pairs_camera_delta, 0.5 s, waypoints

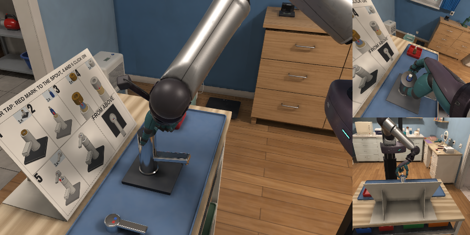R -72 43 783, -39 70 60, 28 -52 80, 41, tips 16 17 124, 24 73 125, 7 73 125, -10 43 56, -22 42 51. Base. Camera 614, 0 -83 -56

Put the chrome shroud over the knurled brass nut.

position x=+0 y=-2 z=-1 rotation rx=-0.2 ry=+0.2 rz=-0.1 grip=+7 thumb thumb_x=-1 thumb_y=-5 thumb_z=+0 index index_x=+0 index_y=+5 index_z=+0 middle middle_x=+0 middle_y=+5 middle_z=+0 ring ring_x=+0 ring_y=+0 ring_z=+0 little little_x=+0 little_y=+0 little_z=+0 | base forward=+0 left=+0 turn_left=+0.0
